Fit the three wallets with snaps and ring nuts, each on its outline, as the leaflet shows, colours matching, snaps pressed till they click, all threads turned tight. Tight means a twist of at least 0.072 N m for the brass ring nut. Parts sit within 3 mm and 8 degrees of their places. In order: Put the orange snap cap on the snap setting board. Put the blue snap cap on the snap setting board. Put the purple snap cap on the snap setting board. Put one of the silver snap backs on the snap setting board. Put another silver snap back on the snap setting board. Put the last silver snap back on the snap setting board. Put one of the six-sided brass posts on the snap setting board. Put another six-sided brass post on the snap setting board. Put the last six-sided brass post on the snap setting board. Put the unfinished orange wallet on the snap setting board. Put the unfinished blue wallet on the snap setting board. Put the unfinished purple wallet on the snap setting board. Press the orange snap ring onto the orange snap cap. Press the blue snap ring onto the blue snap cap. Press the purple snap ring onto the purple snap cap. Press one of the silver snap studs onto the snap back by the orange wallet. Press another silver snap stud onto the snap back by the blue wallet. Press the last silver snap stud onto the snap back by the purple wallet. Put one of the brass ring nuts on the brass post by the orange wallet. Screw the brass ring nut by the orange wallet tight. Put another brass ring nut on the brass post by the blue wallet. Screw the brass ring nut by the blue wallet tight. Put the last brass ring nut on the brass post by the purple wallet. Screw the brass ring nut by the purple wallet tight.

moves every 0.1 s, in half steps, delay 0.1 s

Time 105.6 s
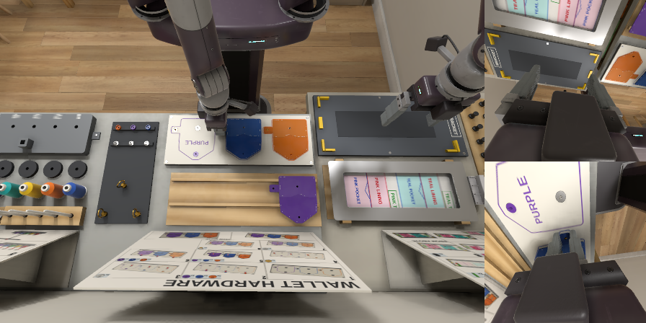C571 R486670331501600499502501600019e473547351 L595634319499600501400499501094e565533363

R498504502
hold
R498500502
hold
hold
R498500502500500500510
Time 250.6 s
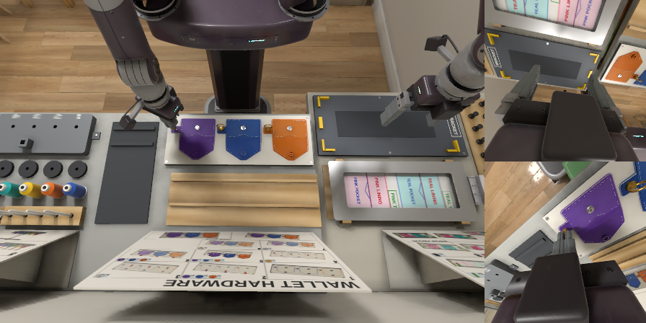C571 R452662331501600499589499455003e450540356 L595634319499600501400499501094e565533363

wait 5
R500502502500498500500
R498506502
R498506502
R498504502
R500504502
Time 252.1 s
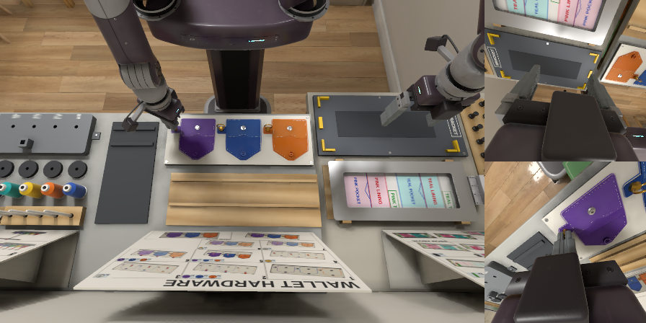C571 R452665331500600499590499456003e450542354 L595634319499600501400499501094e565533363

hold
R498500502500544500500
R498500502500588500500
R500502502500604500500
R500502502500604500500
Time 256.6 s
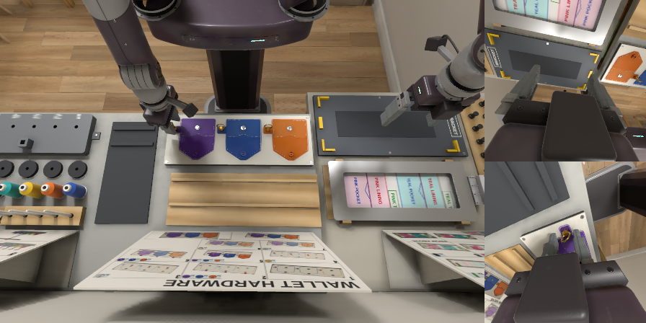C571 R452665331500600499500501600032e450542353 L595634319499600501400499501094e565533363

R500500502500390500500
R498500502500390500500
R498498502500390500500
R498498502500392498500
R498500502500392498500
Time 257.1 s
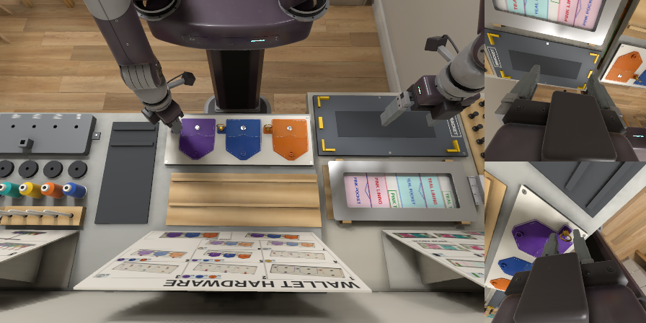C571 R452665331501600500409501542032e450542353 L595634319499600501400499501094e565533363

R498500502500390500500
R498498502498390500500
R500498502498392500500
R500498504500392500500
R498500502500390500500
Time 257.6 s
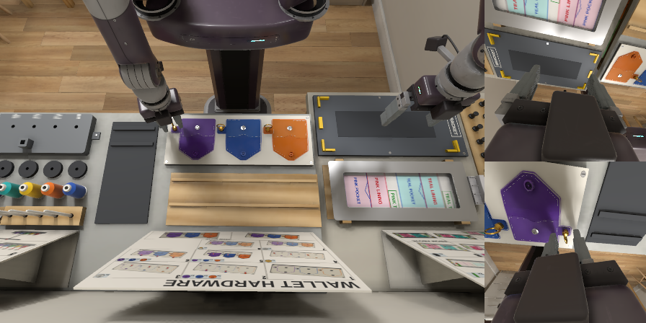C571 R452665331500600499412500453032e450542353 L595634319499600501400499501094e565533363

R498500502500390500500
R498500502500390500500
R498498502500392500500
R498498502498392500500
R500498500498390500500
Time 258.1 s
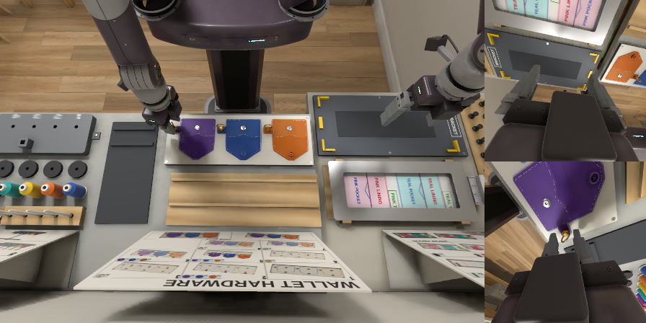C571 R452665331500600499495499400032e450542353 L595634319499600501400499501094e565533363

R500498500500390500500
R500498500500390500500
R498500502498390500500
R498500502498392500500
R500498502500392500500
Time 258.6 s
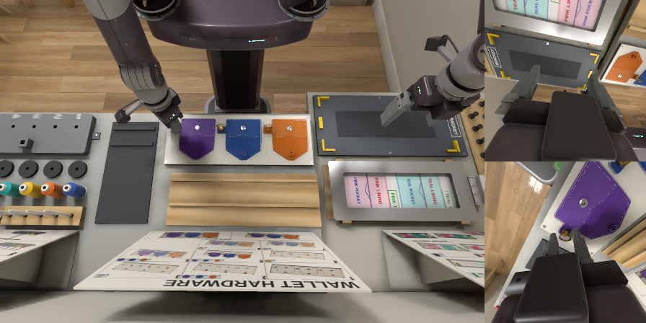C571 R452665331500600499588499453032e450542354 L595634319499600501400499501094e565533363

R500498502500416500500
R498498502500458500500
hold
hold
R500500502498502500468
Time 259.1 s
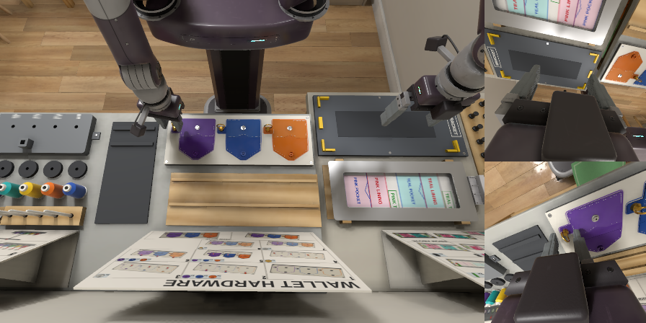C571 R452665331500600499598500480032e450542354 L595634319499600501400499501094e565533363

hold
R500498502500500500500
hold
hold
hold
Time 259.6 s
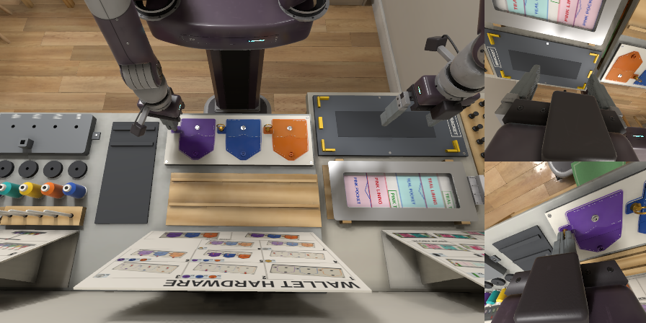C571 R452665331500600499598500480003e450542354 L595634319499600501400499501094e565533363

R498500502500546498500
R498500502500590498500
R500500502500606500500
R500502502500608502500
R500502502500608500500
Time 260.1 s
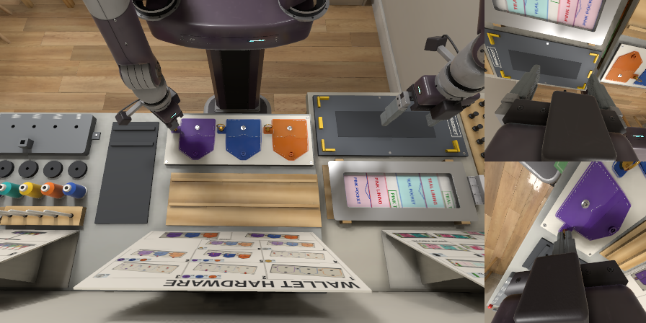C571 R452665331500600499559499420003e450542353 L595634319499600501400499501094e565533363

R500500502500610498500
R498500502500608500500
R500500502500608500500
R500502502500608500500
R500502502500608500500
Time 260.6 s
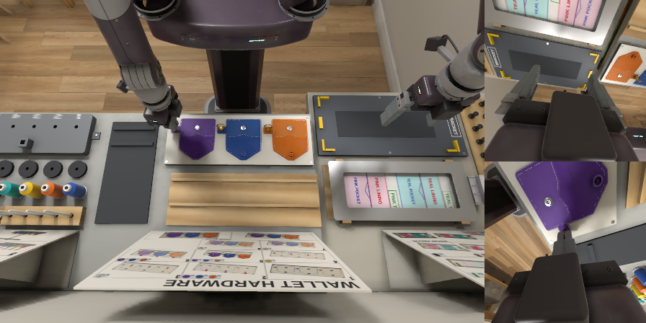C571 R452665331500600499463499407003e450542353 L595634319499600501400499501094e565533363

R500500502500610498500
R500500502500608498500
R500500502500608500500
R500502502500610500500
R500502502500610500500
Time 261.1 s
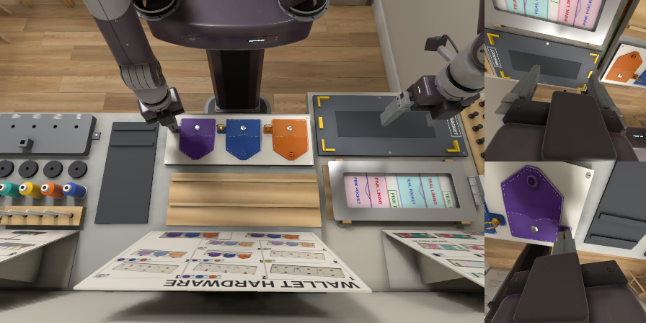C571 R452665331500600500401500484003e450542353 L595634319499600501400499501094e565533363

R500500502500608500500
R500500502500608500500
R500500502498608500500
R498500502498610500500
R498500502500608498500
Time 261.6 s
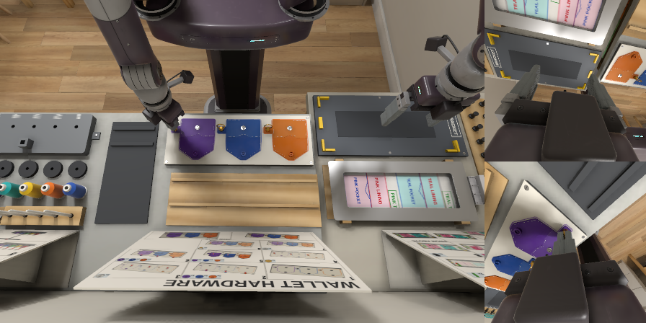C571 R452665331500600499435500576003e450542353 L595634319499600501400499501094e565533363

R498502502500608498500
R500502502500608500500
R500500502500608502500
R500500502500608500500
R500502502500608500500
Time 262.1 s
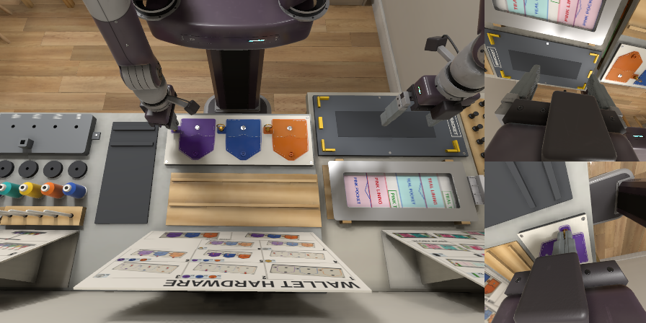C571 R453665331500600500530500595003e450542352 L595634319499600501400499501094e565533363

R498502502500608500500
R498500502500608500500
R500500502500602500500
R500500502500564500500
hold
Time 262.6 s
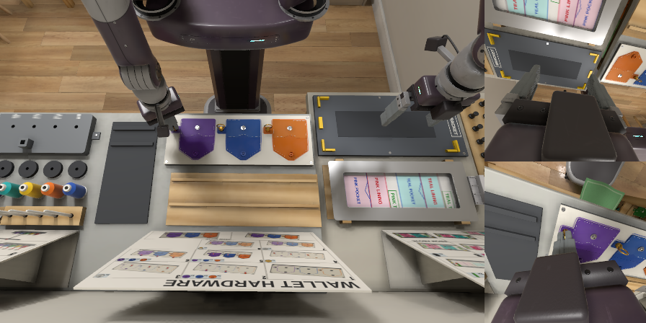C571 R452665331501600499593500537003e450542352 L595634319499600501400499501094e565533363

hold
R500500502500500500500
hold
hold
R500500502500500500529
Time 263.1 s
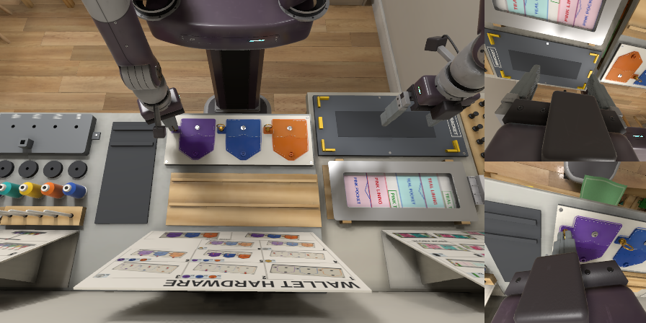C571 R452665331500600499593500536005e450542352 L595634319499600501400499501094e565533363

hold
hold
hold
R498500502498492500500
R498498502498454500500
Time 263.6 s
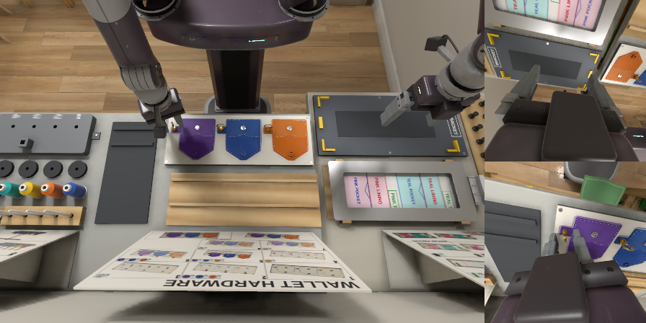C571 R453665331500600499593500538032e450542352 L595634319499600501400499501094e565533363

R498498502500412500500
R500498502500394500500
R500498502500390500500
R498496502500390500500
R498498502500390500500
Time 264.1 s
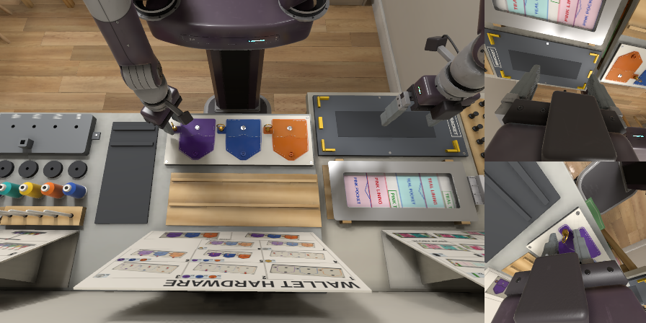C571 R453665331500600499525501597032e450541352 L595634319499600501400499501094e565533363

R498498502500390498500
R500500502500392498500
R500500502500392500500
R498498502500390500500
R498498502500390500500
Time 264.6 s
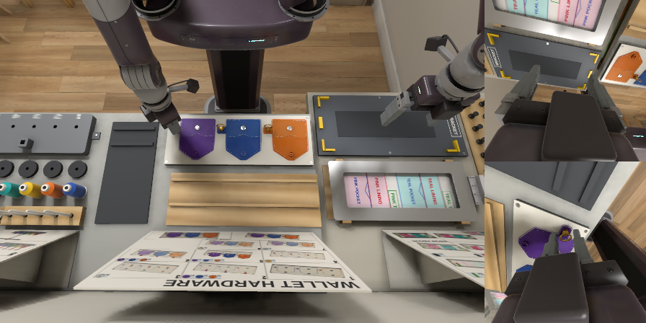C571 R452665331500600499430501571032e450542352 L595634319499600501400499501094e565533363

R498500502500392500500
R498500502500392500500
R498498502500390500500
R500498502500390500500
R500498504500390500500
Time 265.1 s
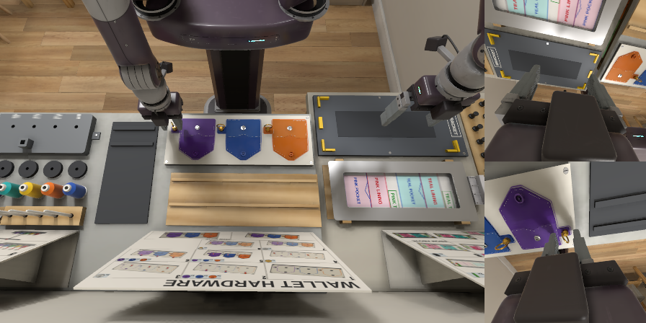C571 R452665331500600499403500477032e450542353 L595634319499600501400499501094e565533363

R498500502500390500500
R498500502500390500500
R498498502500392500500
R498498502500392500500
R498498502498390500500e499502506
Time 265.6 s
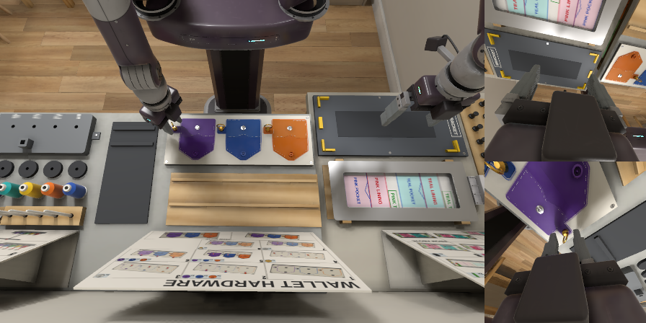C571 R452665331500600500469500405032e450542352 L595634319499600501400499501094e565533363

R500500502498390500500
R500498502500390500500
R498498500500390500500
R498500500500392500500
R500500500500392500500
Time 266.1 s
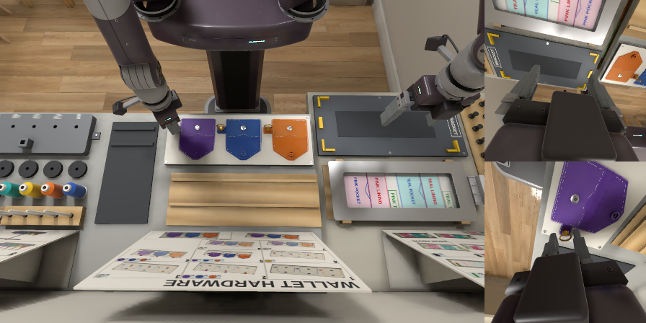C571 R452665331500600499566500425032e450542353 L595634319499600501400499501094e564534363

R500498502500390500500
R500498502500398498500
R498498502500438498500
R498498502498478500500
hold
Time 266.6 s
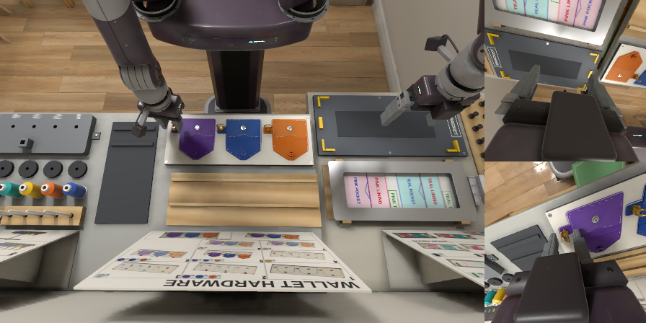C571 R452665331500600499599500485032e450542353 L595634319499600501400499501094e564534363

R500500502500500500468
hold
hold
hold
hold
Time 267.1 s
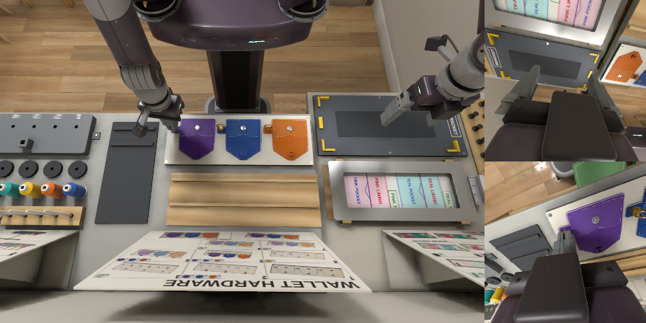C571 R452665331500600499599500485003e450542353 L595634319499600501400499501094e564534363

hold
R500498502500546500500
R498500502500592500500
R498500502500608500500
R500500502500608500500
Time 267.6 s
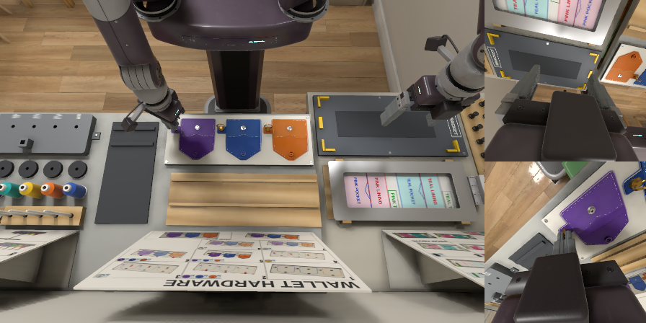C571 R452665331500600499577499436003e450542353 L595634319499600501400499501094e564534363

R500500502500610500500
R500500502500610500500
R498500502500612500500
R500500502500610500500
R500500502500610500500
